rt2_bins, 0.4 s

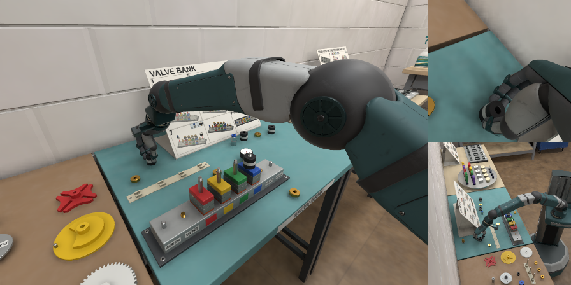R 491 -621 26, 0 -1 -100, 56 -83 1, 21, tips 15 26 124, 24 62 126, 6 63 125. Base. Camera 399 -56 360, -17 -86 -47, -98 21 -2

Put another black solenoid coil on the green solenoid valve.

0 126 129 142 128 128 128 239 128 128 128 128 128 128 128 128 128 128 128 128
